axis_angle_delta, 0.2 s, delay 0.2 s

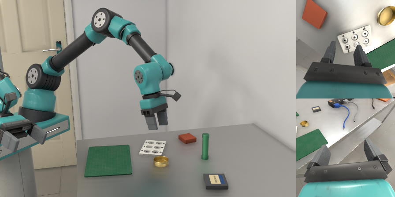R 573 -313 990, 94 3 -35, 10 -98 18, 94. L 744 121 932, 25 -3 -97, -12 -99 0, 51. Camera 1354 -868 1375, -53 80 -28, 84 55 -2

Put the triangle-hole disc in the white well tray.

right position: 0.0 0.0 0.0
left position: -3.5 0.4 4.9; rotation: -0.14 0.98 -0.12 0.1; gripper: 6.0
